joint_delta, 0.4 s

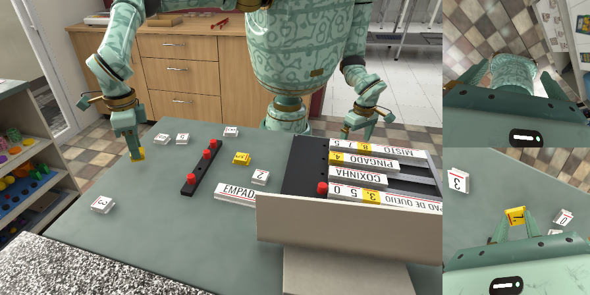R joints 72 98 -86 76 123 -83 101, 291 -691 929, 1 0 -100, -98 20 -1, 33. L joints 12 -1 -37 96 48 -127 82, 345 44 734, 0 0 -100, 0 -100 0, 110. Torso joints 341. Base. Camera 880 -706 1312, -75 31 -58, 42 91 -6

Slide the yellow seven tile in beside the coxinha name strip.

R504459545645441460373467 B500500500
